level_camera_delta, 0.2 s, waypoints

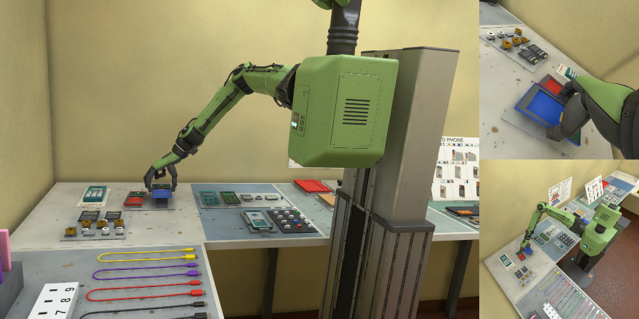R -254 426 1256, -2 100 0, -97 -2 -22, 66, tips 15 7 124, 24 87 125, 6 87 125, -10 41 57. Base. Camera 478, 2 23 97, 100 -7 0

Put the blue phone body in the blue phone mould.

R498449500500500500486t501512500i500493500m500495500r500501499
